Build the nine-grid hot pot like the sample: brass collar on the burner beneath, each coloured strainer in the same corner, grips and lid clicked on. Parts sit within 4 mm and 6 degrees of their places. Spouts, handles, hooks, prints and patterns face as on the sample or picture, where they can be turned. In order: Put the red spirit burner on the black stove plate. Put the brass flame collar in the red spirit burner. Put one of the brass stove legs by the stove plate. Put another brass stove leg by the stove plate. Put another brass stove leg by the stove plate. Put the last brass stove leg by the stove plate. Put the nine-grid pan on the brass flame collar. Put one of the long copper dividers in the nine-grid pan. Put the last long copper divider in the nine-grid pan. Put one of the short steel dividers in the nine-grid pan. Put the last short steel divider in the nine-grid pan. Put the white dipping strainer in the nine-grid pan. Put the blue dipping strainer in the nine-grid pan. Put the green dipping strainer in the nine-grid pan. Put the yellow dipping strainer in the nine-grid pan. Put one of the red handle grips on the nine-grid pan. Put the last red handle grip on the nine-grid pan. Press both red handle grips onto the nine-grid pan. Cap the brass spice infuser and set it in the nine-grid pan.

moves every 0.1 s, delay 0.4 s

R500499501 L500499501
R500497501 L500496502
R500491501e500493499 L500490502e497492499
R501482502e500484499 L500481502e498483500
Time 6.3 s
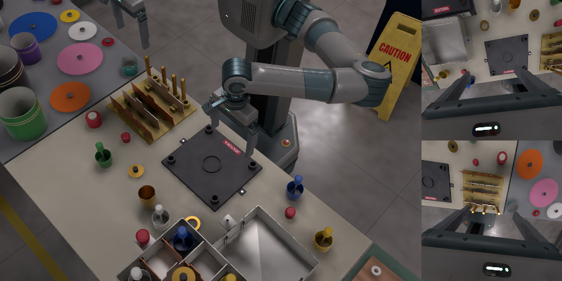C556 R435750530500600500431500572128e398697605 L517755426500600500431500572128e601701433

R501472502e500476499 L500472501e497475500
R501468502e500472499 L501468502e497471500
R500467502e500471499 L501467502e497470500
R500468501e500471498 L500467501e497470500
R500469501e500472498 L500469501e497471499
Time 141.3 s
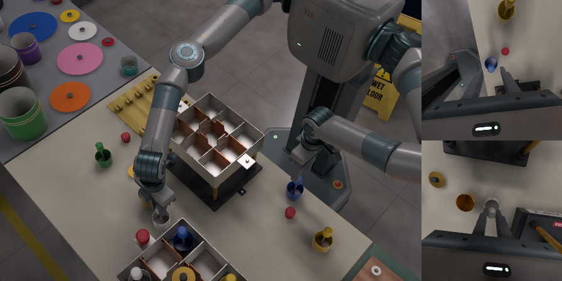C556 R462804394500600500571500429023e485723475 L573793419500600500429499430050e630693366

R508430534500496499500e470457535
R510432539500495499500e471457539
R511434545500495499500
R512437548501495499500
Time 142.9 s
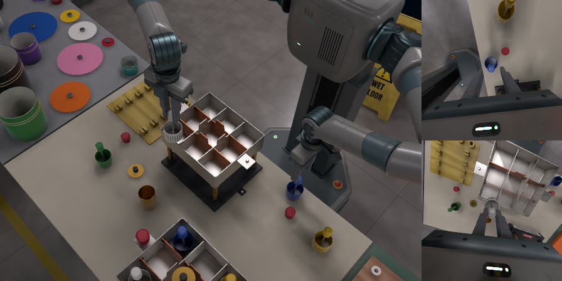C556 R474748443499600500584500446023e454688526 L573792420500600500429499430050e630693366

hold
hold
R501499501
hold
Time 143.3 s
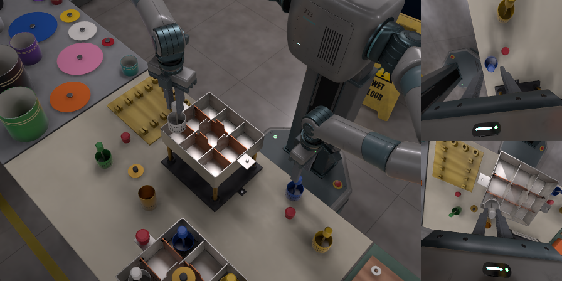C556 R475750451500600500586500449023e452689532 L573792420500600500429499430050e630693366

hold
hold
hold
R501499500
R501499499
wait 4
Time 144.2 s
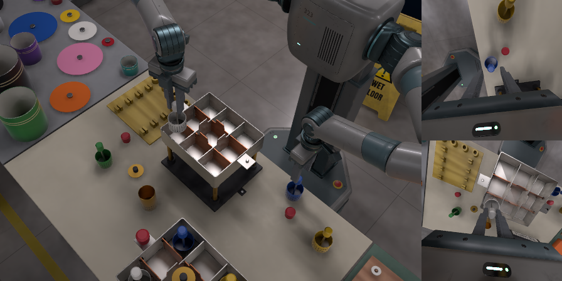C556 R476750451500600501586500449023e452689532 L573792419500600500429499430050e630693366

R500507501499500500500
R500516502
R500530502e497514501
R500539501
R500542501
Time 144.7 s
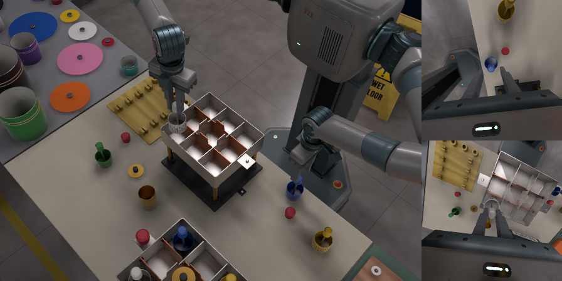C556 R476750451500600500586500449023e452689532 L573792419500600500429499430050e630693366

R500538501
R500529501
R501521501
R501512501
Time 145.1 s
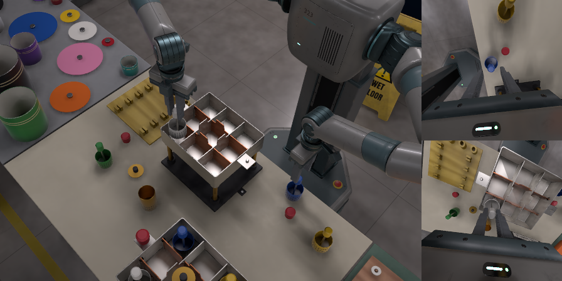C556 R475759451500600500586500449023e452692533 L573792420500600500429499430050e630693366

hold
hold
hold
hold
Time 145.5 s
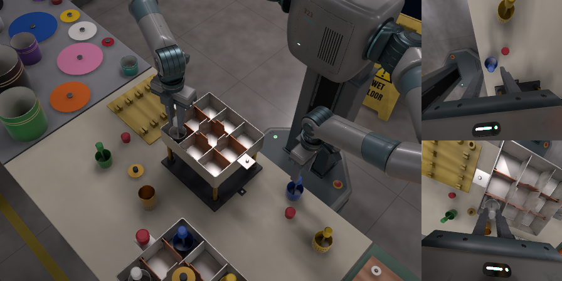C556 R475768451500600500586500448023e451698532 L573792419500600500429499430050e630693366

R501501501500500501518
hold
hold
hold
R501494501
